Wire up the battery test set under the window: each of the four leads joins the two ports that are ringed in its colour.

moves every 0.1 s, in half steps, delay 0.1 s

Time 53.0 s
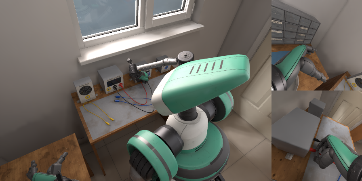C546 R510711479483596521590507543000t516539607i519553609m506545563r490543556l478542551e576642451 L419659311475546585595495531096t515512623i521394624m504394625r487393622l472396602e495712279

Rt501495500i499507499m500498508r500499505l501498507
Rt501494500i499508499m500499508r500499504l501498506
Rt501494500i499508500m500500506
Ri499504501m500500502r500500502l500500502
Rt500499500i500500501m500500502r500500502l500500502
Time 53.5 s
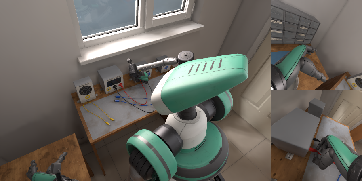C546 R510711479483596521590507543005t518533606i518562607m506543573r490541562l479539558e576642451 L418660312475547585595495531096t515512623i521394624m504394625r487393622l472396602e495712279

R503490496t500501500r500500502
R508474489t500501500i500499500r500500502
R513456482502498500500r500500502
R518444474502490498500e524466501
R518438470505484497500e527446498
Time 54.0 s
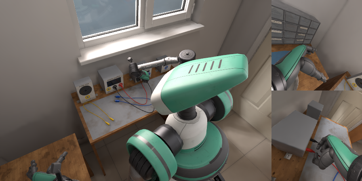C546 R512706476482596521590507543004t518533606i518561608m506543574r490541565l479539560e579640452 L418660312475547585595495531096t515512623i521394624m504394625r487393622l472396602e495712279

R521438467505480495500e523434493
R519448466505480495500e521446493
R518456472505482495500e523464495
R515468478503486494500e517476496
R510476483503490496500e511478493
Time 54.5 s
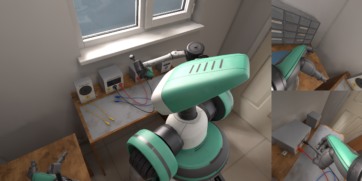C546 R517691468482596523581501558004t518533606i518561608m506543574r490541566l479539560e586627451 L418660312475547585595495531096t515512623i521394624m504394625r487393622l472396602e495711279

R506484489502494498500e506486497
R503492494e504494499
Re500500500
hold
hold
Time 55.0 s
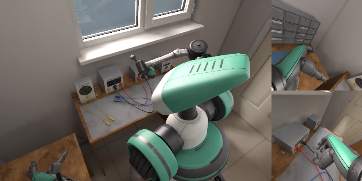C546 R518687465483596524578499562004t518533606i518561608m506543574r490541566l479539560e587624450 L419660312475547585595495531096t515512623i521394624m504394625r487393622l472396602e495711279

Rt500499501i500501502
Rt500493508i499510511m499501509r500498505l500499501
Rt500477517i498526517m498514535r499499523l502496512
Rt499463516i501537513m497537547r497527550l499510538
Rt500468508i504531504m498557537r497559548l493542546
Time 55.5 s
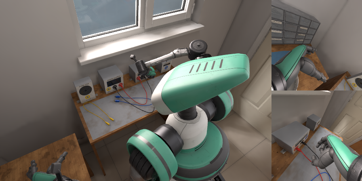C546 R518687466483596523578499562048t518510624i516590626m504557611r489542595l480536578e587624450 L418660312475547585595495531096t515512623i521394624m504394625r487393622l472396602e495711279

Rt498479499i505515498m500542515r499558527l491563527
Rt498490497i503506498m501526501r500534506l495549504
Rm500511499r500516498l499526493
Ri500501500r500509498l500510495
Rl500505497
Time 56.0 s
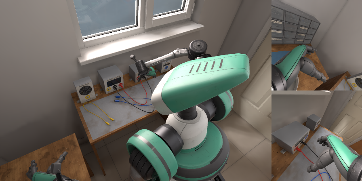C546 R518687466483596523578499562096t515488623i521606624m504605625r488603622l472601604e587624450 L418660312475547585595495531096t515512623i521394624m504394625r487393622l472396602e495711279

Rm500501500
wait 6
R498500498t500502501r500499500l499500500
R485504492t500513502i500494501m500494500r500493500l500494503
R470508484500498500500t500518502i500489501m500488500r500488500l500490505
R457510476502490498500i500488501m500488500r500488500l500489504
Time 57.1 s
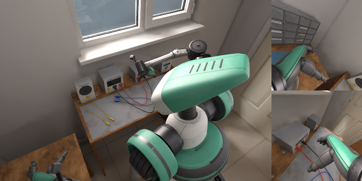C546 R517688465483596523578499562096t515492624i521603625m504605625r488604621l472598605e586624450 L419659312475547585595495531096t515512623i521394624m504394625r487393622l472396602e495711279

R453510473505482497500t500511500i500488500m500488500r500488500l500489502
R453512473507478495500t500511500i500489500m500488500r500487500l500489501
R455512473507474495500t500512500i500490500m500488500r500488500l500489500
R457512474507472495500t500511500i500489500m500488500r500488500l500489500
R457510474507474495500t500509500i500489500m500488500r500488500l500490500
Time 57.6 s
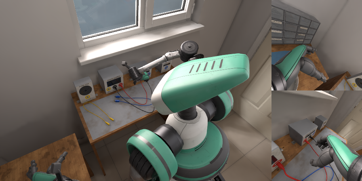C546 R505691458482595525567493574055t515514625i521584626m504584626r488583621l472579610e574624448 L418660312475547585595495531096t515512623i521394624m504394625r487393622l472396602e495711279

R457510476507474495500t500509500i500488500m500488500r500488500l500490500
R457512476507474495500t500510500i500487500m500487500r500488500l500495500e462494483
R457512476507474495500t500502499i500497499m500499499r500495500l500499500
R457510474509472495500t500509498i500495499m500497499r500496500l500498500
R457512474507472493500t500503500i500496500m500496500
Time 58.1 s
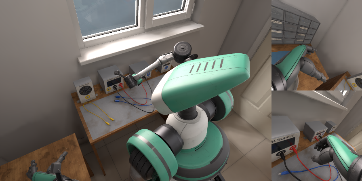C546 R492694451481595527544484588025t515527624i521567625m504568625r488565622l472567610e562624443 L418660312475547585595495531096t515512623i521394624m504394625r487393622l472396602e496711279

R457510476507474495500t500505499i500496500m500497500
R457510476507474495500t501509497i500494498m500496499
R457512474507474495500t500499500i500499500m500499500
R457514474507474495500t500503500i500498500m500498500
R459516478507474495500t500508498i500496499m500498499
